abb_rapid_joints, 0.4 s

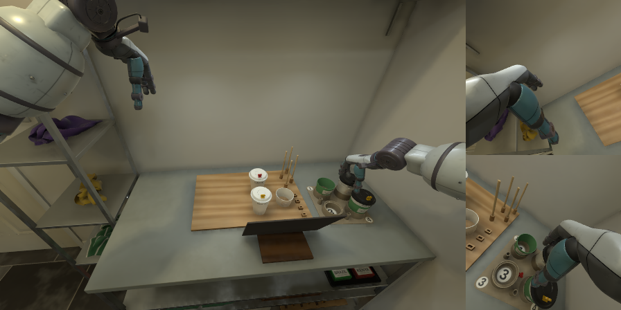R joints 84 79 -90 95 63 -42 31, 669 -597 180, -1 -8 -100, 100 -7 -1, 80, tips 22 6 156, 29 117 157, 7 94 151. L joints 90 39 -47 100 56 -103 43, 743 196 561, 0 0 -100, -100 0 0, 119, tips 22 14 152, 30 -130 154, 6 -130 154. Torso joints 552. Base. Camera 138 -10 748, 81 -10 -58, -12 -99 0
T_ROB_R: MoveAbsJ [84.0,79.3,-89.9,94.6,62.6,-42.3,30.8], vmax, fine, tool0;
T_ROB_R: g_MoveTo 79.8;
T_ROB_R: Set_thumb [21.6,5.7,155.9];
T_ROB_R: Set_index [28.5,117.3,156.7];
T_ROB_R: Set_middle [7.0,94.4,150.5];
T_ROB_L: MoveAbsJ [90.1,38.9,-46.5,100.0,55.9,-103.1,42.9], vmax, fine, tool0;
T_ROB_L: g_MoveTo 119.0;
T_ROB_L: Set_thumb [21.5,13.6,151.9];
T_ROB_L: Set_index [29.9,-129.6,153.6];
T_ROB_L: Set_middle [5.8,-130.1,154.5];
Set_torso [551.8];
Set_base [0.0,0.0,0.0];

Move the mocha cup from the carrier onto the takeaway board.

T_ROB_R: g_MoveTo 119.0;
T_ROB_R: Set_thumb [21.6,-13.7,152.0];
T_ROB_R: Set_index [33.5,129.3,153.7];
T_ROB_R: Set_middle [9.2,130.3,154.7];
Set_base [0.1,-0.1,0.0];
